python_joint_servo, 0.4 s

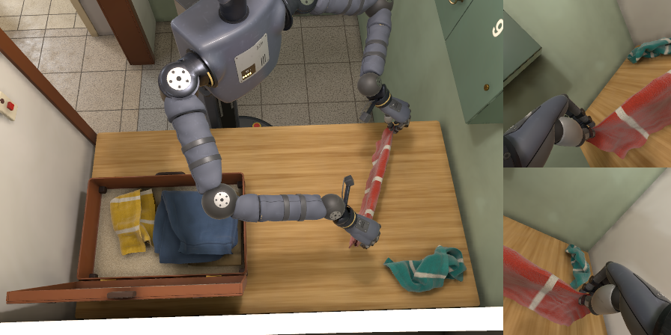R joints 74 26 -92 75 46 -38 45, 691 -57 175, 16 8 -98, 90 40 18, 0, tips 16 38 125, 22 53 126, 1 51 126, -12 47 121, -28 49 109. L joints 42 58 -63 121 15 -84 84, 519 288 181, 17 8 -98, -90 -40 -19, 0, tips 15 -39 125, 22 -53 126, 4 -52 126, -12 -47 122, -28 -49 109. Torso joints 798. Base. Camera 638 -463 1402, -27 23 -94, 68 73 -2
right.servo_j([1.298, 0.446, -1.601, 1.308, 0.807, -0.671, 0.792])
right.gripper.move(0.000)
right.move_thumb(0.016, 0.038, 0.125)
right.move_index(0.022, 0.053, 0.126)
right.move_middle(0.001, 0.051, 0.126)
right.move_ring(-0.012, 0.047, 0.121)
right.move_little(-0.028, 0.049, 0.109)
left.servo_j([0.739, 1.013, -1.092, 2.118, 0.262, -1.459, 1.473])
left.gripper.move(0.000)
left.move_thumb(0.015, -0.039, 0.125)
left.move_index(0.022, -0.053, 0.126)
left.move_middle(0.004, -0.052, 0.126)
left.move_ring(-0.012, -0.047, 0.122)
left.move_little(-0.028, -0.049, 0.109)
torso.move(0.798)
base.move(0.000, 0.000, 0.000)

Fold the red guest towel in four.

right.servo_j([1.330, 0.365, -1.652, 1.091, 1.094, -0.505, 0.458])
right.move_thumb(0.022, 0.085, 0.096)
right.move_index(0.018, 0.023, 0.111)
right.move_middle(0.005, 0.038, 0.118)
left.servo_j([0.718, 0.933, -1.109, 2.147, 0.174, -1.634, 1.574])
left.move_thumb(0.022, -0.087, 0.095)
left.move_index(0.018, -0.023, 0.111)
left.move_middle(0.005, -0.038, 0.118)
torso.move(0.799)
